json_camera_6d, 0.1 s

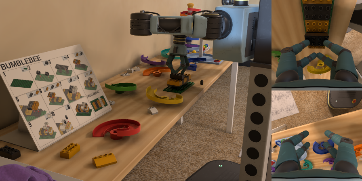R 523 -302 1980, -2 95 30, -65 22 -73, 40, tips 18 -28 131, 19 28 131, -19 27 131, -19 -27 131. L 198 -94 1629, -8 98 20, 87 16 -46, 35, tips 18 25 131, 19 -26 131, -19 -6 125, -19 7 126. Base. Camera 492, 0 -95 -30
{"right": {"position": [0.523, -0.302, 1.980], "rotation": [0.763, 0.208, -0.612, -0.646, 0.220, -0.731], "gripper": 0.040, "thumb": [0.018, -0.028, 0.131], "index": [0.019, 0.028, 0.131], "middle": [-0.019, 0.027, 0.131], "ring": [-0.019, -0.027, 0.131]}, "left": {"position": [0.198, -0.094, 1.629], "rotation": [0.484, -0.135, 0.865, 0.872, 0.162, -0.463], "gripper": 0.035, "thumb": [0.018, 0.025, 0.131], "index": [0.019, -0.026, 0.131], "middle": [-0.019, -0.006, 0.125], "ring": [-0.019, 0.007, 0.126]}, "base": [0.000, 0.000, 0.000]}

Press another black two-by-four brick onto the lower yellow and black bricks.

{"right": {"position": [0.523, -0.302, 1.980], "rotation": [0.763, 0.208, -0.612, -0.646, 0.221, -0.731], "gripper": 0.039, "thumb": [0.018, -0.028, 0.131], "index": [0.019, 0.028, 0.131], "middle": [-0.019, 0.027, 0.131], "ring": [-0.019, -0.027, 0.131]}, "left": {"position": [0.198, -0.087, 1.630], "rotation": [0.484, -0.135, 0.865, 0.872, 0.162, -0.463], "gripper": 0.020, "thumb": [0.018, 0.015, 0.128], "index": [0.019, -0.010, 0.126], "middle": [-0.019, -0.009, 0.126], "ring": [-0.019, 0.010, 0.127]}, "base": [0.000, 0.000, 0.000]}
